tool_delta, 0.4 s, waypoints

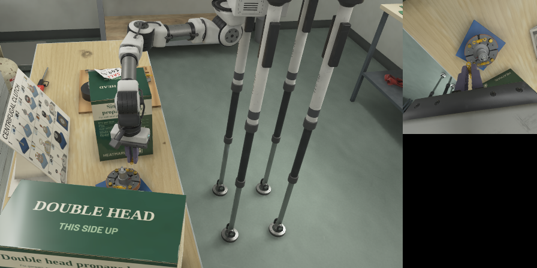R -170 850 879, 1 100 0, -99 1 15, 9. Base. Camera 1035, 4 64 77, 100 -6 0

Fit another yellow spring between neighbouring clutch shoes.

R502500569500500497491 B500500500
